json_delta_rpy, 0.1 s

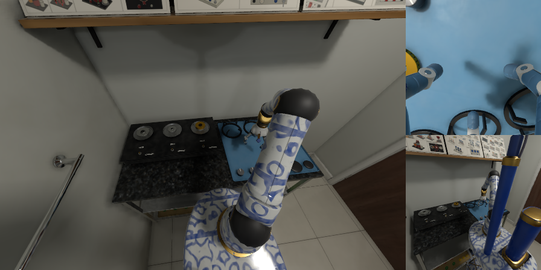R 487 -244 93, 0 0 -100, 85 53 0, 89, tips 0 -53 146, 45 26 146, -45 26 146. Base. Camera 17 141 761, 64 -9 -76, -13 -99 0

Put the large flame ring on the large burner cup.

{"arm": {"position": {"x": -13.2, "y": -23.7, "z": -5.2}, "rotation": {"roll": -0.2, "pitch": 0.0, "yaw": 0.6}, "grip": 0.63}}
